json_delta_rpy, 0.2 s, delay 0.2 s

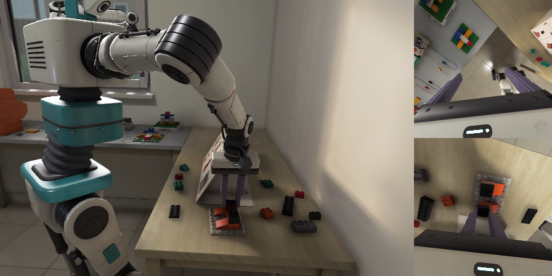R 287 -435 48, 14 15 -98, -72 69 0, 30. L 436 340 396, 0 0 -100, 0 -100 0, 128. Base. Camera -270 -864 445, 69 67 -27, 70 -72 3

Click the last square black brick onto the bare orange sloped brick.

{"right": {"position": {"x": -0.2, "y": 0.4, "z": -0.5}, "grip": 0.00}}
